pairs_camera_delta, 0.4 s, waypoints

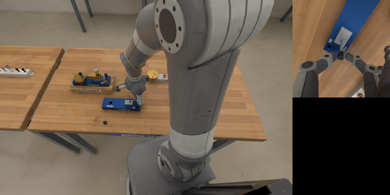R -49 1 780, 0 53 85, -40 -78 49, 18, tips 0 -22 176, 30 113 166, 0 20 178, -30 113 166. Base. Camera 720, 0 -53 -85

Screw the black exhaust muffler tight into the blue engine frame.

position x=+0 y=+0 z=+0 rotation rx=-0.4 ry=-24.0 rz=-38.2 grip=-9 thumb thumb_x=+0 thumb_y=+5 thumb_z=+0 index index_x=+0 index_y=+12 index_z=-9 middle middle_x=+0 middle_y=-5 middle_z=+0 ring ring_x=+0 ring_y=+12 ring_z=-10
